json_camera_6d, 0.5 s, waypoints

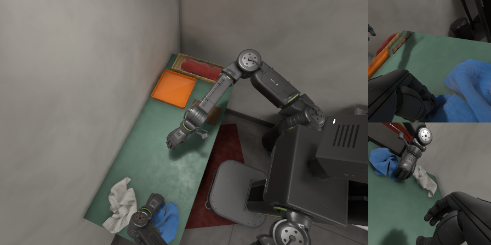R -32 107 858, -7 43 90, -82 49 -30, 26, tips 13 20 104, 18 59 105, 3 59 106, -10 59 102, -23 61 92. L -117 389 888, 0 39 92, -52 79 -33, 0, tips 11 -43 101, 18 -39 105, 3 -38 105, -10 -38 102, -23 -39 92. Base. Camera 1783, -1 -39 -92
{"right": {"position": [-0.032, 0.107, 0.858], "rotation": [0.566, 0.757, -0.325, -0.822, 0.488, -0.296], "gripper": 0.026, "thumb": [0.013, 0.020, 0.104], "index": [0.018, 0.059, 0.105], "middle": [0.003, 0.059, 0.106], "ring": [-0.010, 0.059, 0.102], "little": [-0.023, 0.061, 0.092]}, "left": {"position": [-0.117, 0.389, 0.888], "rotation": [0.856, 0.475, -0.204, -0.517, 0.789, -0.333], "gripper": 0.000, "thumb": [0.011, -0.043, 0.101], "index": [0.018, -0.039, 0.105], "middle": [0.003, -0.038, 0.105], "ring": [-0.010, -0.038, 0.102], "little": [-0.023, -0.039, 0.092]}, "base": [0.000, 0.000, 0.000]}

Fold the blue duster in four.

{"right": {"position": [-0.032, 0.107, 0.858], "rotation": [0.566, 0.757, -0.325, -0.822, 0.488, -0.295], "gripper": 0.027, "thumb": [0.013, 0.020, 0.104], "index": [0.018, 0.059, 0.105], "middle": [0.004, 0.059, 0.106], "ring": [-0.010, 0.059, 0.102], "little": [-0.023, 0.061, 0.092]}, "left": {"position": [-0.116, 0.378, 0.869], "rotation": [0.859, 0.470, -0.203, -0.512, 0.792, -0.333], "gripper": 0.000, "thumb": [0.017, -0.071, 0.082], "index": [0.015, -0.020, 0.093], "middle": [0.005, -0.028, 0.098], "ring": [-0.010, -0.039, 0.102], "little": [-0.023, -0.039, 0.092]}, "base": [0.000, 0.000, 0.000]}
